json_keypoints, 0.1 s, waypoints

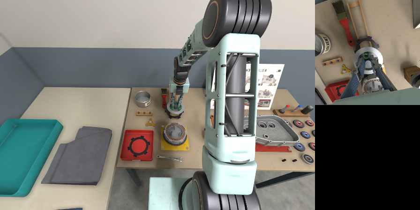R 530 36 118, 0 0 -100, 0 -100 0, 21. Base. Camera -3 136 753, 63 1 -77, 2 -100 0
{"arm": {"points": [529.8, 36.1, 237.9, 530.1, 56.5, 117.9, 530.1, 15.7, 117.9]}, "base": [0.0, 0.0, 0.000]}

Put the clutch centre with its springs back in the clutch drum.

{"arm": {"points": [443.7, 40.4, 276.3, 443.6, 55.4, 156.3, 443.6, 25.0, 156.3]}, "base": [0.1, -0.5, 0.000]}
